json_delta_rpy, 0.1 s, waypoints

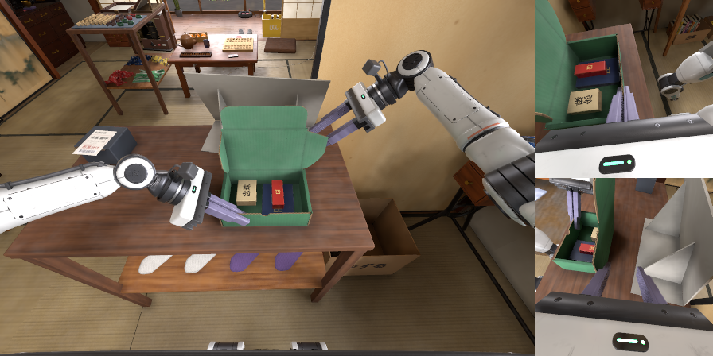R 616 -137 892, 0 70 -71, 100 0 0, 60. L 410 60 802, 1 -71 -70, -100 -1 0, 3. Base. Head 0 50. Camera 147 0 1276, 64 0 -77, 0 -100 0

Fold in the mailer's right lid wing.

{"right": {"position": {"x": -28.1, "y": -6.5, "z": 0.1}, "rotation": {"roll": 0.0, "pitch": 0.2, "yaw": -0.4}}, "left": {"position": {"x": -0.3, "y": -0.3, "z": -0.5}, "rotation": {"roll": 0.1, "pitch": 0.1, "yaw": 0.0}, "grip": 0.00}, "head": {"pan": -0.2, "tilt": -0.1}}
